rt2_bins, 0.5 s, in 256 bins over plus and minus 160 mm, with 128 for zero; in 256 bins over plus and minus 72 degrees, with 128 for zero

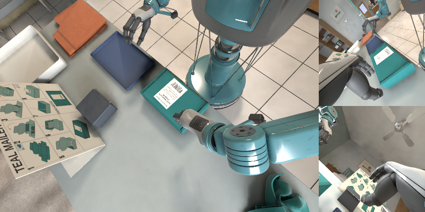R 409 -236 970, 83 7 -55, 55 5 83, 50, tips 15 14 124, 21 79 125, 4 80 125. L 548 126 956, 4 -3 -100, 1 100 -3, 50, tips 15 -14 125, 21 -79 125, 4 -79 125. Base. Camera 633 161 1463, -14 -30 -94, -61 78 -15

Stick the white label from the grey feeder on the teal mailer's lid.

0 127 123 132 128 128 128 123 128 128 128 128 128 128 128 128 128 132 158 135 128 128 128 121 128 128 128 128 128 128 128 128 128 128 128 128
